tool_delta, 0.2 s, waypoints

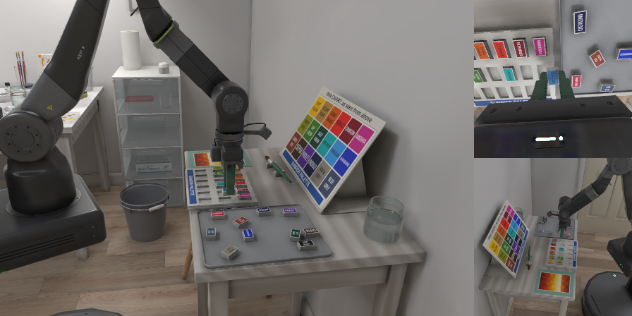R -12 432 842, 0 100 0, 19 0 -98, 19. Base. Camera 1292, 1 39 92, 100 -2 0

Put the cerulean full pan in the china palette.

R496454503500500503496 B500500500
